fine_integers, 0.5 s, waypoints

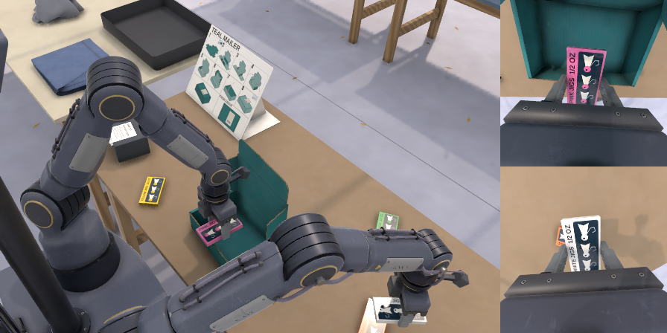R 597 -360 126, 0 0 -100, -60 -80 0, 57. L 387 72 123, 0 0 -100, 0 -100 0, 57. Base. Camera 31 -587 1098, 40 58 -71, 82 -57 0
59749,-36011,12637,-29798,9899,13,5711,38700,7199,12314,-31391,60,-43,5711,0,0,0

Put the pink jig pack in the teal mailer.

59787,-36011,12632,-29805,9901,15,5191,44835,7258,6072,-31392,62,-46,5187,-4,-1,1
